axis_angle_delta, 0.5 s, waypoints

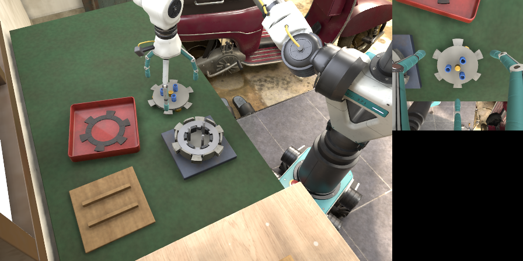R 365 -494 65, 0 0 -100, -76 -65 0, 167, tips 0 -90 199, 78 45 199, -78 45 199. Camera 817 47 787, -43 -40 -81, -70 72 2

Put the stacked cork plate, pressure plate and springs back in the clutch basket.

position: 0.0 0.0 -4.4; rotation: -0.04 0.01 -1.00 0.4; gripper: 16.7; thumb: 0.0 -0.1 0.0; index: 0.0 0.0 0.0; middle: 0.0 0.0 0.0
